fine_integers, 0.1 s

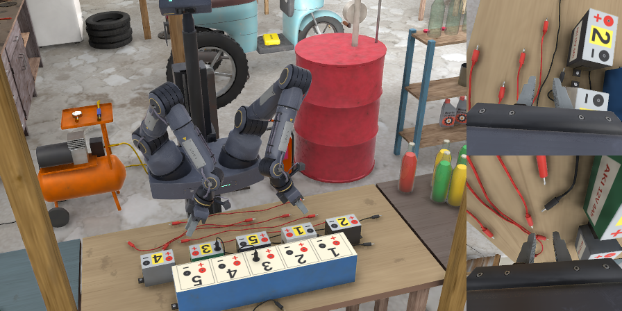R 392 -121 79, 1 -46 -89, 100 -6 4, 28. L 413 295 101, 3 50 -86, 99 11 10, 29. Base. Camera 1856 -227 1282, -83 16 -53, 22 97 -5
39156,-12080,7921,20147,18764,-4456,2812,41331,29530,10108,-18149,-20788,-5921,2876,0,0,0

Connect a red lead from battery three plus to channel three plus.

37779,-12601,6899,19102,18382,-5644,2812,39055,31557,8415,-17562,-19095,-7042,2876,-11,-12,-2
